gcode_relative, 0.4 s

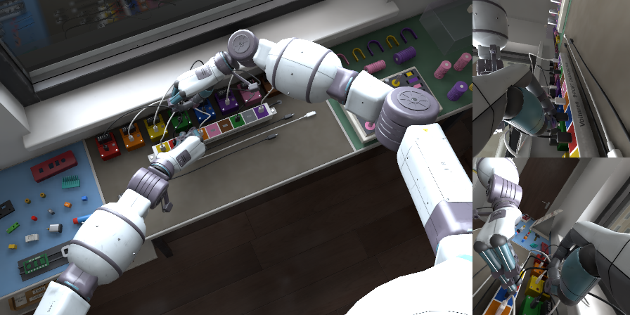R 770 61 142, 0 47 -88, 1 88 47, 0, tips 24 51 134, 28 67 136, 9 56 79. L 716 74 69, 76 -15 -64, -1 97 -25, 0, tips 16 -49 152, 24 -69 156, 9 -55 79. Base. Camera 148 151 1299, 34 -14 -93, -39 -92 0

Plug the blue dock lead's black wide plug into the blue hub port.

T1 G91 G1 X2.7 Y0.2 Z0.8
T2 G91 G1 X-0.1 Y0.0 Z0.4 A0.0 B0.0 C0.0 S0.1
